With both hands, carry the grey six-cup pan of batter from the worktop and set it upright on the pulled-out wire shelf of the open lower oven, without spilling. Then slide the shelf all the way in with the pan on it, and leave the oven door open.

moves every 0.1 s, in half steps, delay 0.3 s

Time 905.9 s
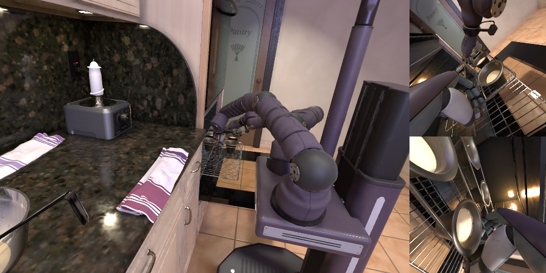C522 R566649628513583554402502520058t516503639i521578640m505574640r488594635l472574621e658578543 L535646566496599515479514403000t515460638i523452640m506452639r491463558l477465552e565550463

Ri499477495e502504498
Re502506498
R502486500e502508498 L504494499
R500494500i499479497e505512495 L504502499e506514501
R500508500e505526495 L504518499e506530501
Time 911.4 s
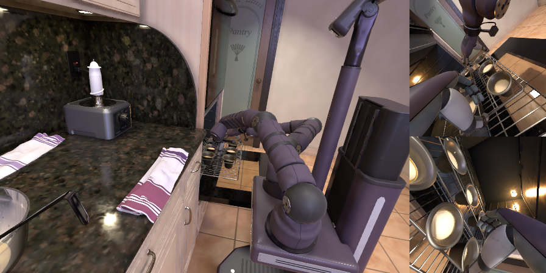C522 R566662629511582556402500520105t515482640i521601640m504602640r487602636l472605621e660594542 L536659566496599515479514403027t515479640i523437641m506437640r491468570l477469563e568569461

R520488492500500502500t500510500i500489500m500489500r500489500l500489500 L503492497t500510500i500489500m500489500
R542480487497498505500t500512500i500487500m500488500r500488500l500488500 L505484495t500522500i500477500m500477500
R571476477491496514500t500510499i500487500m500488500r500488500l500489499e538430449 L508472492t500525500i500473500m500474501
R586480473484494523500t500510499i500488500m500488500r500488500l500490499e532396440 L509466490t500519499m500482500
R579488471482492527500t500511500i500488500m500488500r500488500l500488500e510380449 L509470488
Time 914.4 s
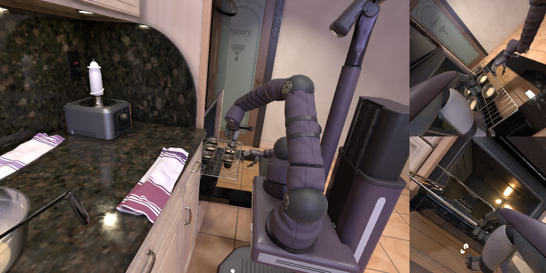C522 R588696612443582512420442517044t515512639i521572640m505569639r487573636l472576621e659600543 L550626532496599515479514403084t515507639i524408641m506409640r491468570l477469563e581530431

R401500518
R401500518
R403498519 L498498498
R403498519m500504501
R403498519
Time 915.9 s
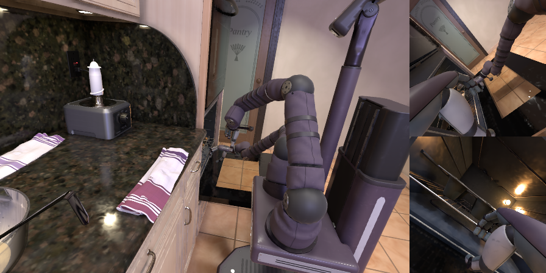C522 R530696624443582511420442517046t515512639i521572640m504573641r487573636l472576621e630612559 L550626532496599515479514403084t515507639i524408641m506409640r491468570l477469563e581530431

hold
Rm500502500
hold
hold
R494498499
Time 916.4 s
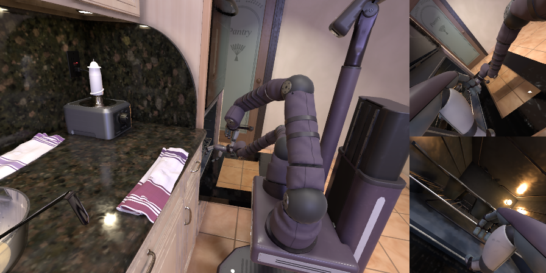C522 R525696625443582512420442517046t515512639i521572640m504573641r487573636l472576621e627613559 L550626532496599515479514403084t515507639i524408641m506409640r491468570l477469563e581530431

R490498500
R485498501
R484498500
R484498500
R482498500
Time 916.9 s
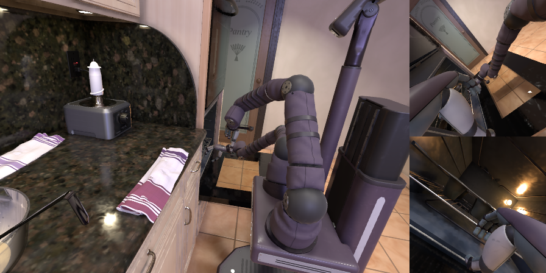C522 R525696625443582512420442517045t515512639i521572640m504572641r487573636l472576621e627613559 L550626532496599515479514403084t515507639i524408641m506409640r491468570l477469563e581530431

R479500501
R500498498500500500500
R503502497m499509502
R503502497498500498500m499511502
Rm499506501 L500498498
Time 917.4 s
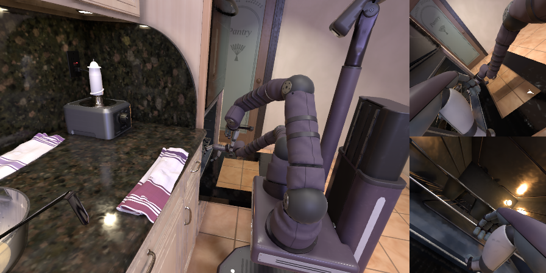C522 R523695626443581512421441516043t515512639i521572640m505567639r487573636l472576621e626614560 L550626532496599515479514403084t515507639i524408641m506409640r491468570l477469563e581530431

hold
R497498497
Rt500498500i500502500m500506501r500502500l500502500
R510498494t500486500i500514500m500520501r500514500l500512500
R529496490t500481500i500519500m500528500r500519500l500518500
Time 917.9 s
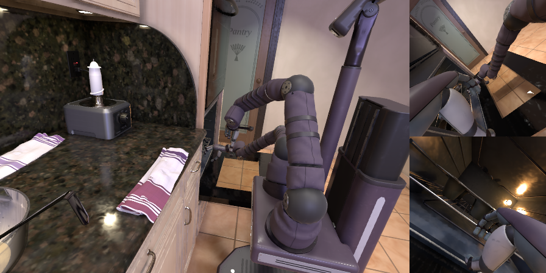C522 R524696625443581512421442517046t515512639i521572640m504574640r487573636l472576621e626614560 L550626532496599515479514403084t515507639i524408641m506409640r491468570l477469563e581530431

R559484485500498498500m500526499
R587466479m500518498l500508500
R608450478m500501499
R612438476m500491501
R606428475m500488501
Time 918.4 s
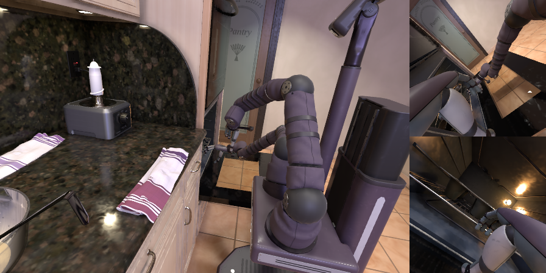C522 R528696624443581512420442517084t515495640i521590640m504598641r487590636l472593621e630612559 L550626532496599515479514403084t515507639i524408641m506409640r491468570l477469563e581530431

R602420476
R585428480e549430466
R563444486
R535466492
R515482495
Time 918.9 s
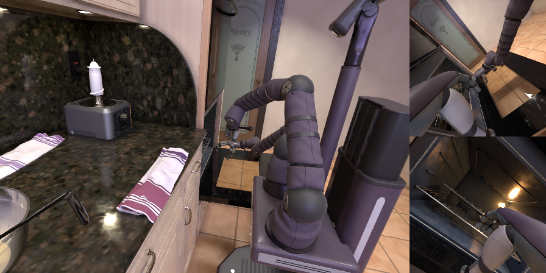C522 R553681619444582512420443516084t515493639i521592640m504592640r487592636l472595621e648592550 L550626532496599515479514403084t515507639i524408641m506409640r491468570l477469563e581530431

hold
R502498498
hold
hold
hold
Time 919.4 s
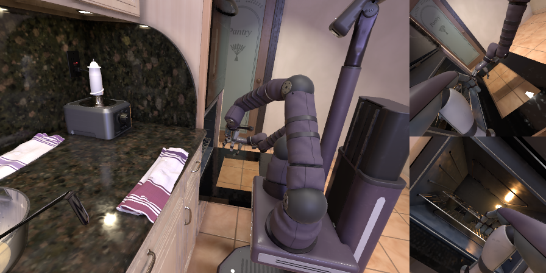C522 R559675618444582512420442516084t515493639i521592640m504592640r487592636l472595621e650588548 L550626532496599515479514403084t515507639i524408641m506409640r491468570l477469563e581530431

hold
hold
hold
hold
hold
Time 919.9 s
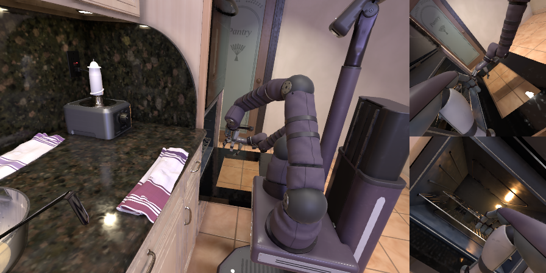C522 R559675618444582512420443516084t515493639i521592640m504592640r487592636l472595621e650588548 L550626532496599515479514403084t515507639i524408641m506409640r491468570l477469563e581530431

hold
hold
hold
hold
hold
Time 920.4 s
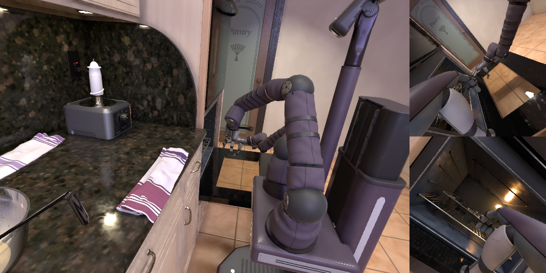C522 R559675618444582512420443516084t515493639i521592640m504592640r487592636l472595621e650588548 L550626532496599515479514403084t515507639i524408641m506409640r491468570l477469563e581530431

hold
hold
hold
hold
hold
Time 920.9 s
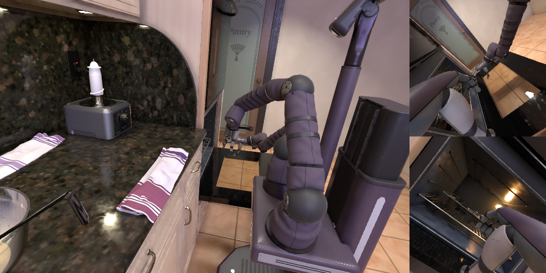C522 R559675618444582512420443516084t515493639i521592640m504592640r487592636l472595621e650588548 L550626532496599515479514403084t515507639i524408641m506409640r491468570l477469563e581530431

done
